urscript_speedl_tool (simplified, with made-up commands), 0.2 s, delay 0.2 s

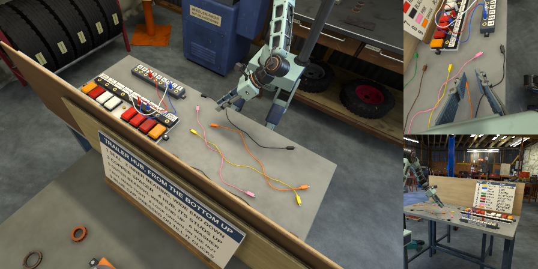R 102 735 692, -63 78 6, 23 11 97, 28. Base. Camera 836, 2 81 59, 100 -3 0

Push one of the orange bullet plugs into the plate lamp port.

speedl(in_tool([-0.083, -0.055, 0.024, -0.01, 0.19, -0.24]), a=5)
rq_move(204)
set_base([0.000, 0.000, 0.00])
